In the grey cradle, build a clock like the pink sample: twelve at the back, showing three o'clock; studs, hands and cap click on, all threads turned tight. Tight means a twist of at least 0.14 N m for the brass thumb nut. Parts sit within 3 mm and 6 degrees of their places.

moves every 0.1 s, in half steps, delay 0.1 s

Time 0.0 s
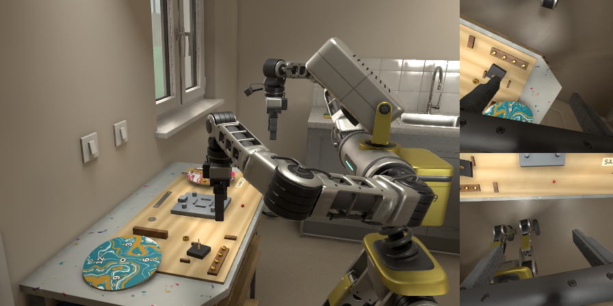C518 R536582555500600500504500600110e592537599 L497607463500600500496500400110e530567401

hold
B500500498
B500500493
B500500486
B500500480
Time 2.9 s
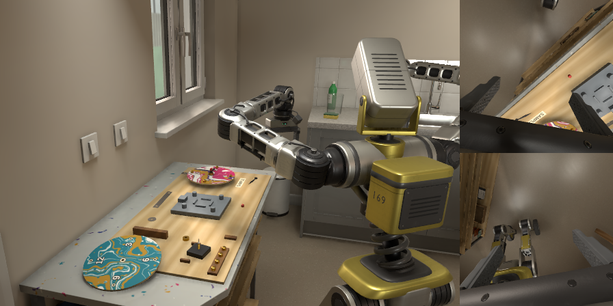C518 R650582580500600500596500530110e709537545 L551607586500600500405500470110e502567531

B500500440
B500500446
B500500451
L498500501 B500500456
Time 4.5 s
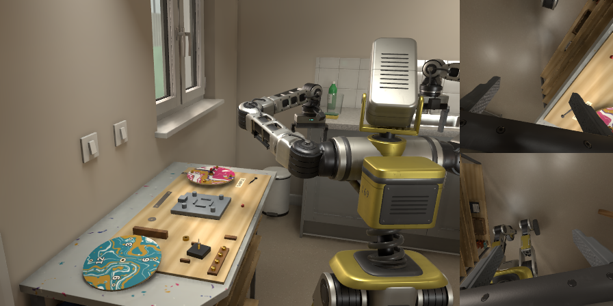C518 R670582574500600501600500507110e721537520 L575607603500600500400500493110e518567563

B526502560
R498500501 B528502566
L498502501 B530502570
R498500501 B532502574
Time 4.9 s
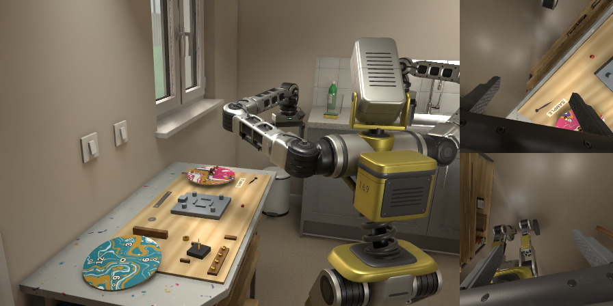C518 R651582595500600500597500525110e712537550 L552607605500600500403500474110e505567556

B533502577
B533502578
B533503578
L499498498 B532503576
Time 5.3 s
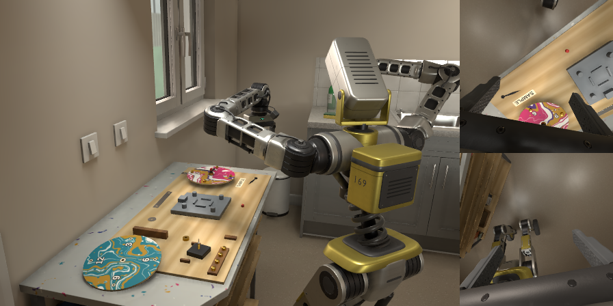C518 R623582616500600500588500547110e693536587 L524607603500600500412500452110e490567544

B531502572
B529502568
B527501562
L500500500 B524501555
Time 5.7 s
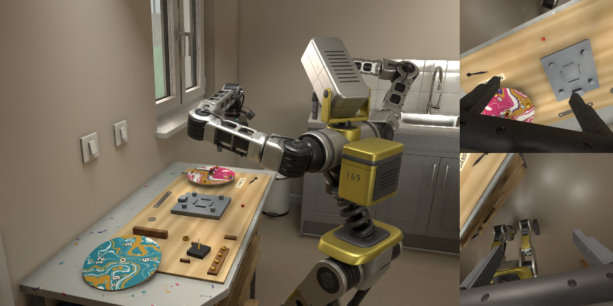C518 R593582629500600500576500566110e667536616 L500607595500600500425500434110e479567529

B520501547
R502500499 L502500501 B516501538
B512500529
B508500519
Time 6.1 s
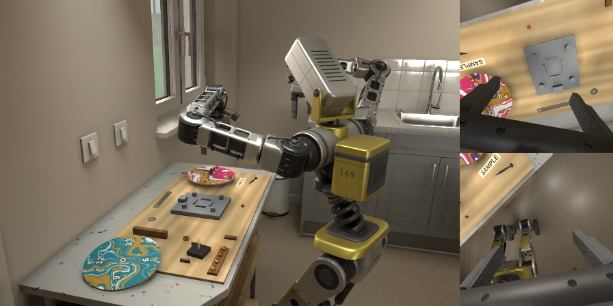C518 R573582634500600500566500575110e647536632 L486607587500600500434500425110e473567518

B504500508
R504500499 L502500501
hold
hold
